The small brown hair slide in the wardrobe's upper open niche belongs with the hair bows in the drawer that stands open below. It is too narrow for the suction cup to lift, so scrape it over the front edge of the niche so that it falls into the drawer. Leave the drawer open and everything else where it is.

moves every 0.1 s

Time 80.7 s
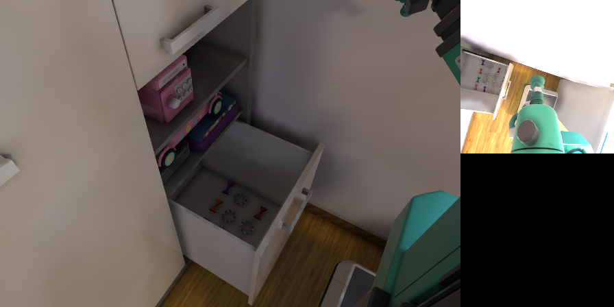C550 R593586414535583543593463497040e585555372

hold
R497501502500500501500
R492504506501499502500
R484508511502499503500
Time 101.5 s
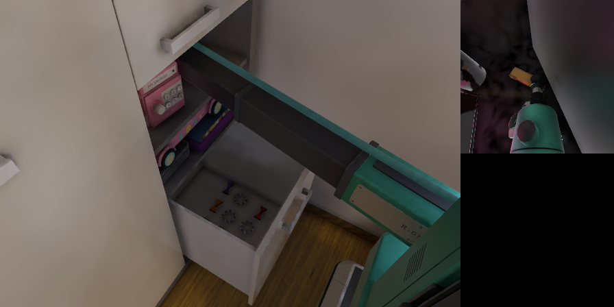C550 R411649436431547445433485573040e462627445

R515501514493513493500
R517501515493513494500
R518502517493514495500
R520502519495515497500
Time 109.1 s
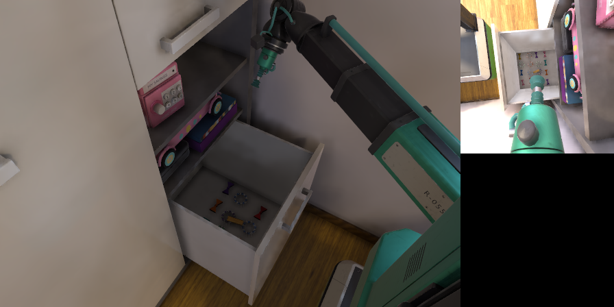C550 R519640422461582458412482545040e549604420

hold
hold
hold
hold
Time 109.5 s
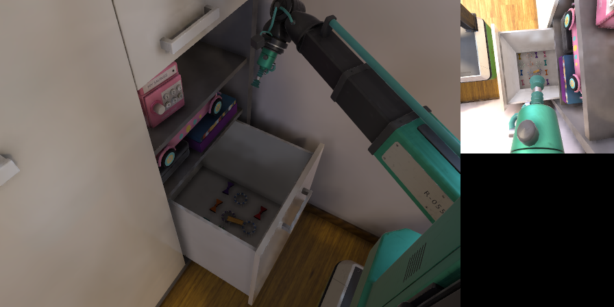C550 R519640422461582458412482545040e549604420

done
